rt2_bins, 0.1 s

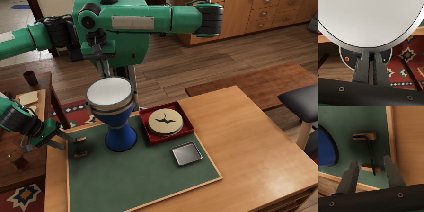R 498 -259 70, -4 51 -86, 8 -86 -51, 43. L 390 -51 295, 0 0 -100, -16 -99 0, 8. Base. Camera 1113 7 753, -72 14 -68, 23 97 -4

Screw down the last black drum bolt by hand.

0 128 128 128 128 128 128 156 128 128 128 127 127 88 254 128 128 128
